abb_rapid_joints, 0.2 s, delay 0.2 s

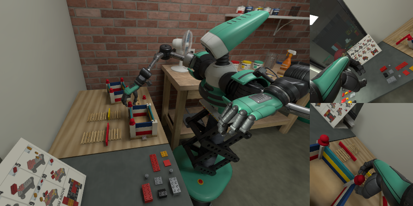R joints 118 49 -113 109 61 -51 60, 582 -128 887, 7 0 -100, 97 25 7, 36, tips 15 21 124, 24 72 125, 6 72 125, -10 39 63, -21 39 56. L joints 109 127 -58 132 106 -70 8, 335 435 1110, 26 1 -97, -97 1 -26, 17, tips 15 -31 124, 24 -62 126, 6 -63 126, -10 -40 66, -21 -39 60. Torso joints 186. Base. Camera 619 693 1385, -21 -83 -52, -97 22 3
T_ROB_R: MoveAbsJ [117.8,48.6,-113.1,109.2,60.8,-50.9,59.7], vmax, fine, tool0;
T_ROB_R: g_MoveTo 36.4;
T_ROB_R: Set_thumb [15.2,20.8,123.8];
T_ROB_R: Set_index [24.1,72.2,125.4];
T_ROB_R: Set_middle [6.5,72.2,125.2];
T_ROB_R: Set_ring [-9.6,39.2,62.8];
T_ROB_R: Set_little [-21.4,39.3,56.3];
T_ROB_L: MoveAbsJ [109.2,127.5,-58.1,131.6,105.8,-69.7,8.1], vmax, fine, tool0;
T_ROB_L: g_MoveTo 16.6;
T_ROB_L: Set_thumb [14.8,-31.0,124.1];
T_ROB_L: Set_index [23.5,-62.4,125.8];
T_ROB_L: Set_middle [6.2,-62.9,125.9];
T_ROB_L: Set_ring [-10.1,-40.4,66.3];
T_ROB_L: Set_little [-21.0,-39.4,59.7];
Set_torso [186.0];
Set_base [0.0,0.0,0.0];

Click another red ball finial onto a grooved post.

T_ROB_R: MoveAbsJ [118.5,48.8,-112.6,109.2,62.0,-51.5,59.0], vmax, fine, tool0;
T_ROB_R: g_MoveTo 36.2;
T_ROB_R: Set_thumb [15.2,21.1,124.8];
T_ROB_R: Set_index [24.1,72.3,125.3];
T_ROB_R: Set_middle [6.4,72.7,125.2];
T_ROB_R: Set_ring [-9.6,39.5,65.8];
T_ROB_R: Set_little [-21.2,39.3,59.1];
T_ROB_L: g_MoveTo 16.9;
T_ROB_L: Set_thumb [14.8,-30.7,124.2];
T_ROB_L: Set_index [23.5,-62.5,125.8];
T_ROB_L: Set_little [-20.8,-39.4,59.8];
Set_base [0.0,-0.1,0.0];
